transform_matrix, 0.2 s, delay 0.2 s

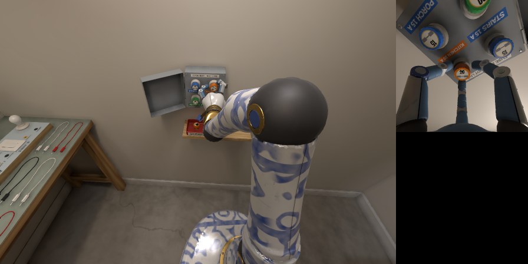R 644 45 278, 99 -11 0, 4 39 92, 42, tips 0 -29 146, 25 15 147, -25 15 147. Base. Camera 20 147 677, 68 -4 -73, -5 -100 0
matrix: 0.103 0.044 0.994 0.644 0.912 0.394 -0.112 0.045 -0.396 0.918 0.001 0.278; gripper: 0.042; thumb: 0.000 -0.029 0.146; index: 0.025 0.015 0.147; middle: -0.025 0.015 0.147
base: 0.000 0.000 0.000

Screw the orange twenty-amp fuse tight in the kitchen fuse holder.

matrix: 0.059 0.101 0.993 0.644 0.489 0.864 -0.117 0.046 -0.870 0.493 0.002 0.279; gripper: 0.028; thumb: 0.000 -0.019 0.146; index: 0.020 0.012 0.147; middle: -0.020 0.011 0.147
